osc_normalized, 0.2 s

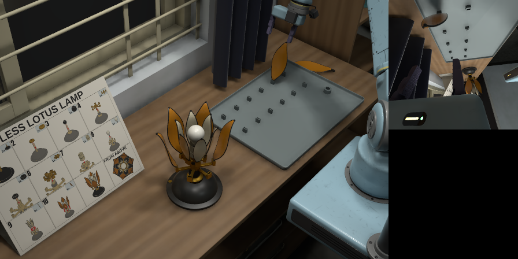R 565 -314 205, -1 34 -94, -100 -6 -1, 68. Base. Camera -196 982 1139, 49 -55 -67, -73 -68 2

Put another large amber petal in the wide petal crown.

[0.000, -0.193, -0.126, 0.026, 0.007, -0.096, -0.88, 0.000, 0.000, 0.000]
